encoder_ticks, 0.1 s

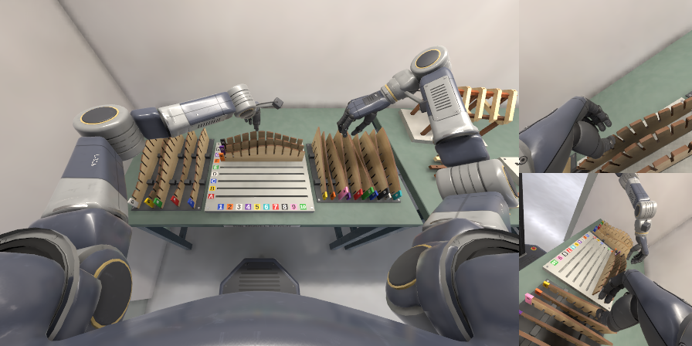R joints 46 76 -58 53 97 -103 -82, 544 -312 235, 0 0 -100, 0 100 0, 16, tips 15 32 124, 24 62 125, 6 63 125, -9 40 66, -22 39 59. L joints 15 84 -95 68 52 -57 67, 650 10 171, 6 -11 -99, -100 2 -6, 16, tips 15 -32 124, 21 -62 125, 4 -62 126, -13 -63 122, -28 -65 109. Torso joints 672. Base. Head 0 57. Camera 105 -2 663, 54 0 -84, 0 -100 0
2577,2918,1384,2647,3155,876,1111,16,15,32,124,24,62,125,6,63,125,-9,40,66,-22,39,59,2215,3000,968,2826,2639,1403,2812,16,15,-32,124,21,-62,125,4,-62,126,-13,-63,122,-28,-65,109,672,0,0,2048,2049,2700

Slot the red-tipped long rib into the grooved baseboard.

2576,2919,1384,2646,3154,876,1110,16,15,31,124,24,62,125,6,62,125,-9,40,66,-21,39,60,2266,2996,972,2895,2587,1343,2925,16,15,-31,124,21,-62,125,4,-62,125,-13,-63,121,-27,-64,109,672,0,0,2048,2049,2699
